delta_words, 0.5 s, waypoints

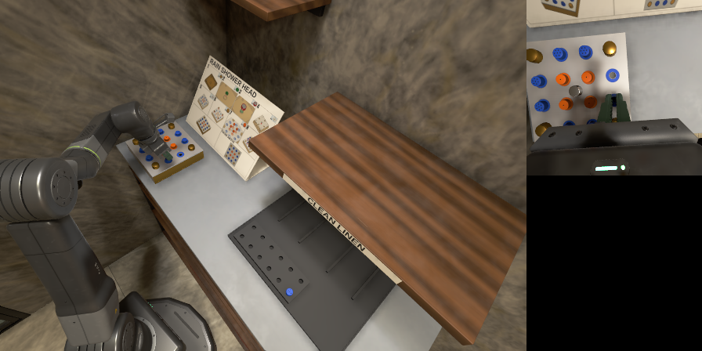R -276 728 618, 22 95 20, 67 0 -74, 7. Base. Camera 803, 8 79 60, 100 -10 0

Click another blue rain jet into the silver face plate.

R down 6 tipaway 0 open 1 B500500500
